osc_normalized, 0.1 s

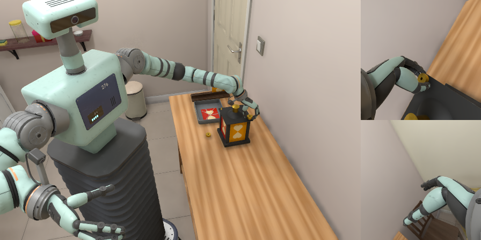R 446 -340 582, 61 74 -27, 77 -63 1, 81, tips 13 -10 103, 18 89 104, 3 90 105. L 465 528 176, -1 1 -100, -95 -30 1, 21, tips 13 -23 104, 20 -57 105, 5 -57 105. Base. Camera 709 -501 1008, -41 65 -63, 87 49 -6

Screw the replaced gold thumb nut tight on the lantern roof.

[0.000, 0.000, 0.000, 0.000, 0.000, 0.000, -1.00, 0.000, 0.000, 0.000, 0.000, 0.000, 0.000, 0.000, 0.000, 0.000, 0.000, 0.002, 0.002, -0.003, 0.001, -0.243, 0.84, 0.000, 0.000, 0.000, 0.000, 0.000, 0.000, 0.000, 0.000, 0.000, 0.000, 0.000, 0.000]
